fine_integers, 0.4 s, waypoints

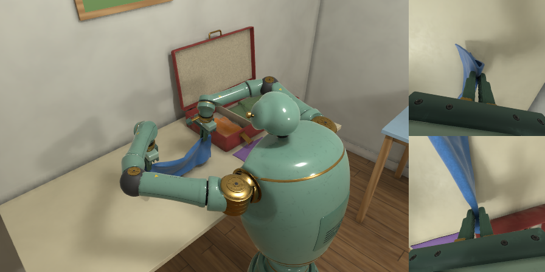R 572 -51 162, 18 -1 -98, 98 -2 18, 11. L 582 265 162, 17 1 -99, 98 -5 17, 8. Base. Camera -373 741 1037, 63 -53 -57, -67 -74 -4
57154,-5123,16224,21383,21011,1806,1063,58182,26495,16173,21889,20803,1956,766,0,0,0

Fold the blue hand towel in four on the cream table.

60122,-5356,18659,20929,20200,2926,592,61177,26338,18510,21051,20359,3146,681,-2,-3,0
